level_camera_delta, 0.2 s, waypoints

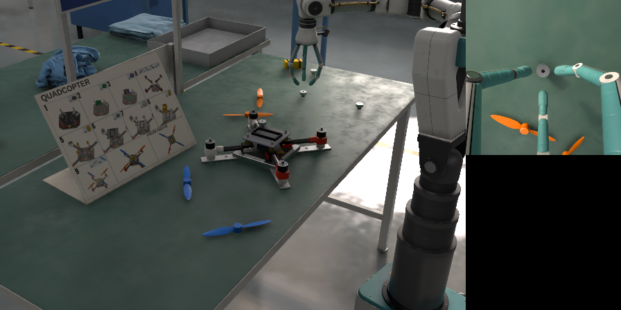R 257 757 1911, 0 100 0, -7 0 -100, 40, tips 0 -26 199, 23 13 200, -23 13 200. Base. Camera 817, 0 49 87, 100 0 0

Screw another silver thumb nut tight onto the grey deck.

R500530500500501500499t500501500i500500500m500500500 B500500500
